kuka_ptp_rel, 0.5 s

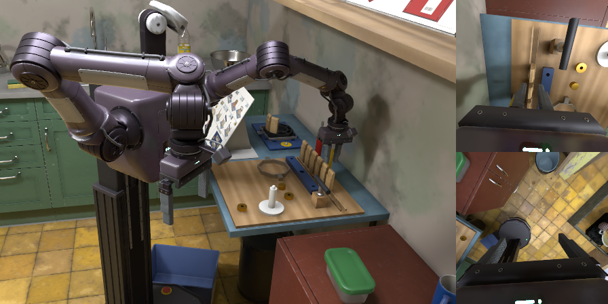R joints -5 143 24 108 -81 54 128, 406 -313 336, 0 0 -100, 0 -100 0, 110. L joints 125 -6 122 93 60 33 -39, 480 444 141, 0 0 -100, -69 -72 0, 23. Torso joints 718. Base. Camera 850 -908 842, -45 77 -46, 85 53 5

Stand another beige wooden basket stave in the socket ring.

R: PTP_REL {A1 -0.02, A2 -0.02, A3 -0.05, A4 -0.03, A5 0.01, A6 -0.02, A7 -0.05}
L: PTP_REL {A1 -1.24, A2 -0.40, A3 1.56, A4 -1.40, A5 -0.60, A6 -0.56, A7 1.49}
